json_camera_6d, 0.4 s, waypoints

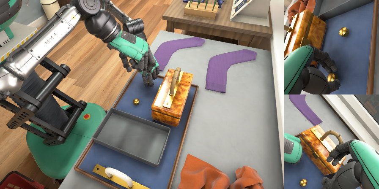R -15 -82 524, 3 62 78, 100 3 -7, 34, tips 15 22 124, 24 71 126, 6 71 126, -10 40 66, -22 39 60. L 21 -58 719, 18 55 82, -31 -76 57, 18, tips 15 -29 125, 23 -61 125, 7 -65 126, -10 -41 64, -21 -39 58. Camera 1270, -3 -63 -78
{"right": {"position": [-0.015, -0.082, 0.524], "rotation": [0.066, -0.784, 0.618, 0.997, 0.032, -0.065], "gripper": 0.034, "thumb": [0.015, 0.022, 0.124], "index": [0.024, 0.071, 0.126], "middle": [0.006, 0.071, 0.126], "ring": [-0.010, 0.040, 0.066], "little": [-0.022, 0.039, 0.060]}, "left": {"position": [0.021, -0.058, 0.719], "rotation": [-0.933, 0.358, -0.035, -0.311, -0.757, 0.575], "gripper": 0.018, "thumb": [0.015, -0.029, 0.125], "index": [0.023, -0.061, 0.125], "middle": [0.007, -0.065, 0.126], "ring": [-0.010, -0.041, 0.064], "little": [-0.021, -0.039, 0.058]}}

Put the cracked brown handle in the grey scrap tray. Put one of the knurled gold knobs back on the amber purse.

{"right": {"position": [0.069, -0.098, 0.502], "rotation": [0.297, -0.751, 0.590, 0.955, 0.213, -0.209], "gripper": 0.034, "thumb": [0.015, 0.022, 0.125], "index": [0.024, 0.071, 0.126], "middle": [0.006, 0.072, 0.126], "ring": [-0.010, 0.040, 0.067], "little": [-0.021, 0.039, 0.060]}, "left": {"position": [0.022, -0.058, 0.720], "rotation": [-0.933, 0.357, -0.035, -0.311, -0.757, 0.575], "gripper": 0.037, "thumb": [0.015, -0.019, 0.125], "index": [0.023, -0.074, 0.126], "middle": [0.007, -0.075, 0.126], "ring": [-0.010, -0.041, 0.065], "little": [-0.021, -0.039, 0.059]}}
